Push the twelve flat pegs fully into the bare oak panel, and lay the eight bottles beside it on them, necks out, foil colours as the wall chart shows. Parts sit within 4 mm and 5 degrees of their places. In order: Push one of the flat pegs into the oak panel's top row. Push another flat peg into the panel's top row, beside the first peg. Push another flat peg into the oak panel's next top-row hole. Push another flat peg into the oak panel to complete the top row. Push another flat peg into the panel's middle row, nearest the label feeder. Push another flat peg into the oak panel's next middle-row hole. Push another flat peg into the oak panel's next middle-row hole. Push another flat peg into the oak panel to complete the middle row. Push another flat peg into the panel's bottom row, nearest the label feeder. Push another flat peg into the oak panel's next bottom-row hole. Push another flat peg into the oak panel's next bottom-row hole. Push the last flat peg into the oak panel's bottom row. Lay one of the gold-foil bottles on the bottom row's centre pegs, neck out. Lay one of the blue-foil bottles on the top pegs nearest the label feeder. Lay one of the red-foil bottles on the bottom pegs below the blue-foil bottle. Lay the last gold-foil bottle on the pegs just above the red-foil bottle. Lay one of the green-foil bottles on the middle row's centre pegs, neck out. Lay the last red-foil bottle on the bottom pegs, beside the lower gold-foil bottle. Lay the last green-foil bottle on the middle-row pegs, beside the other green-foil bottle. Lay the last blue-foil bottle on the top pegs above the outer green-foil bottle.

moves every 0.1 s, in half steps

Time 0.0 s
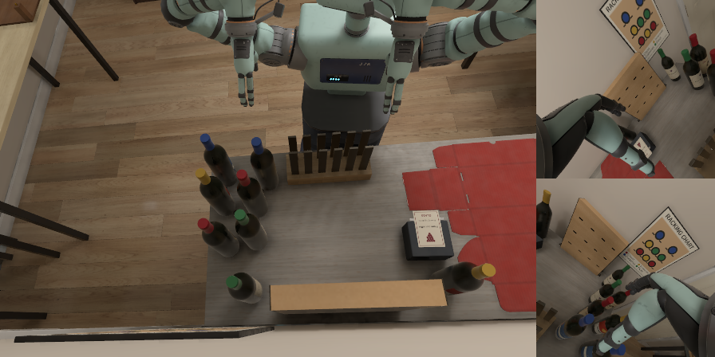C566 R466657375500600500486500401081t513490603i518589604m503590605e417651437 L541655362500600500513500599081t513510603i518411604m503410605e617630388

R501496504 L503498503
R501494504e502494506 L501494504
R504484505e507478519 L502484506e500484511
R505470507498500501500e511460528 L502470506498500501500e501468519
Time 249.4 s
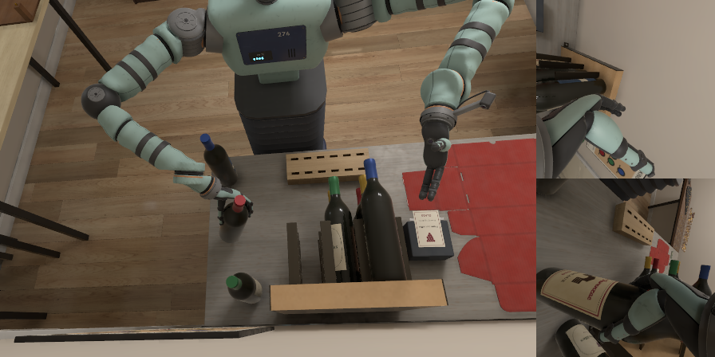C566 R443731318504573432584534542068t516499605i518580605m503578605e367664377 L550645309456447428499420560081t512511603i518411604m503411606e600636419

R542484531493480530500t494526500i500473498m501486498
R538484530490478529500e539472475
R534486533490476527500t493526500e540474477
R535488535489474525500e544482476
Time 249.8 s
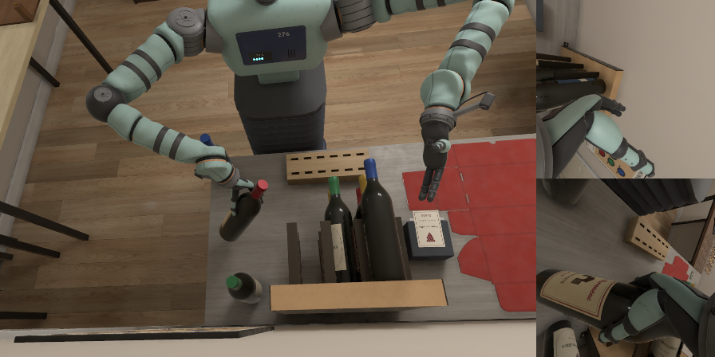C566 R451729324502569428567553552068t515499605i519580605m504578605e375658372 L550645309456447428499420560081t512511603i518411604m503411606e600636419

R537492535487474525500e544484478
R534494533485476526500e548486477
R534492531485476524500e548488479
R532496534483476524500e547488481
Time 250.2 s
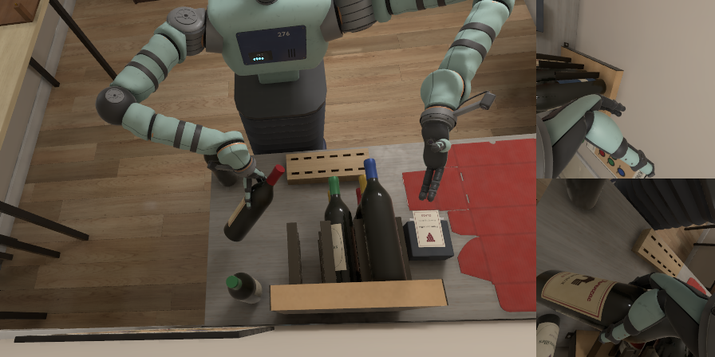C566 R460730330505561421545569557068t515499605i518580605m504579605e384656367 L550645309456447428499420560081t512511603i518411604m503411606e600636419

R530496534481476523500t493525500e547488481
R531498536480474521500e548492485
R529502537480474521500
R528500535478476521500
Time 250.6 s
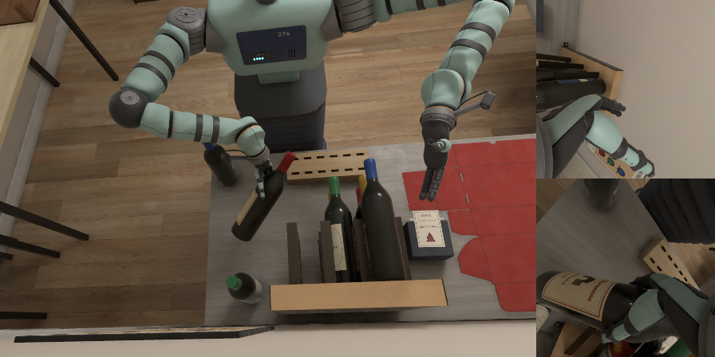C566 R467731336512551415523582552068t514499605i518580605m504579605e394654364 L550645309456447428499420560081t512511603i518411604m503411606e600636419

R526504535478476519500
R526504533475476518500
R524508534475476516500
R524508534475476516500
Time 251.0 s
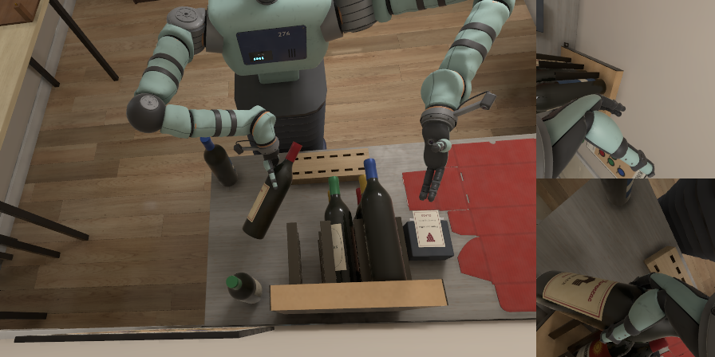C566 R473734343523538410504592540068t514500606i518581605m503580605e404656361 L550645309456447428499420560081t512511603i518411604m503411606e600636419

R522510534473476514500
R522510534472474512500
R522512532472474512500t494523500i500471498m501483498
R523514528472476511500
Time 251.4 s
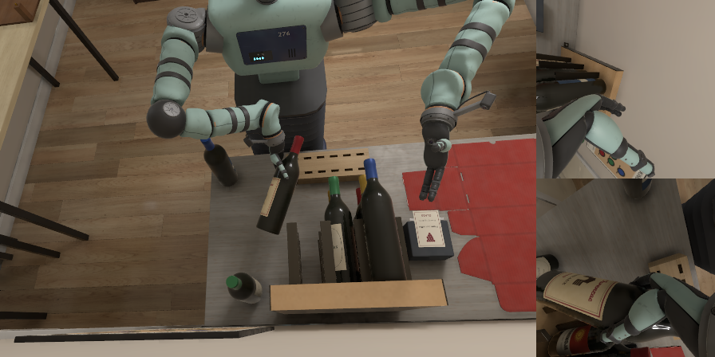C566 R480737349538523411490597521068t513500606i518581605m503580605e413661359 L550645309456447428499420560081t512511603i518411604m503411606e599636419

R522516526473474508500
R524518525475472506500
R530520524478470503500
R534522521484470502500
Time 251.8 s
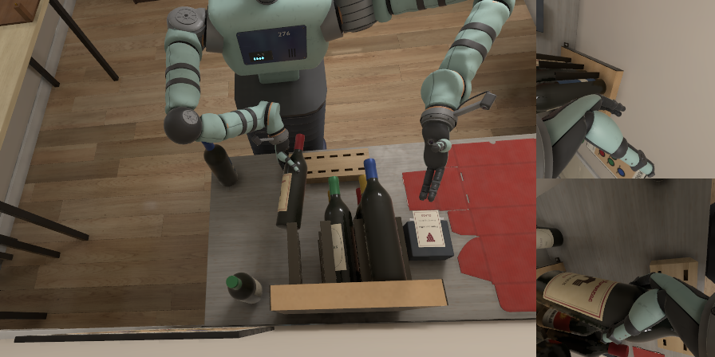C566 R487742354557511418485599503068t512500606i518581605m503580605e421669359 L550645309456447428499420560081t512511603i518411604m503411606e599636419

R534522515488476503500
R531524511494484501500
R520512508496492501500
hold
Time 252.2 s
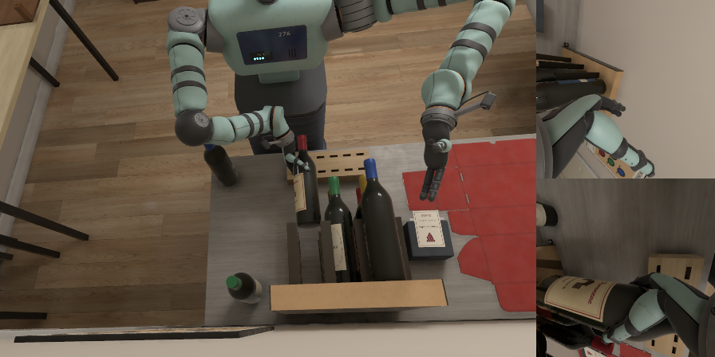C566 R494747356565510425484599499068t511500605i518581605m503580605e425674360 L550645309456447428499420560081t512511603i518411604m503411606e599636419

hold
hold
R497498476
R498504447496502499500
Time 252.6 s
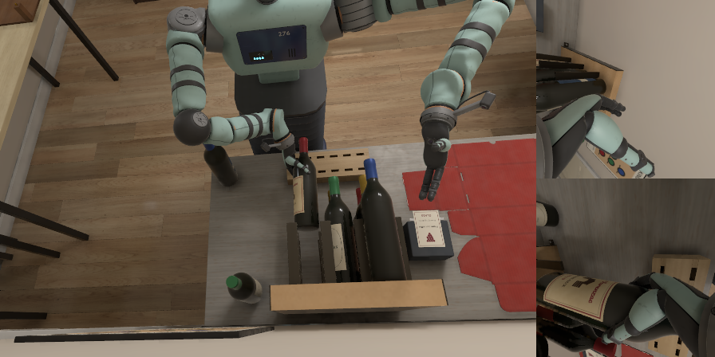C566 R493748354565510424484599500068t511500605i518581605m503580605e425673359 L550645309455447428499420560081t512511603i518411604m503411606e599636419

R499502431t497522501i499471499
R498500427
R497498425
R497498423
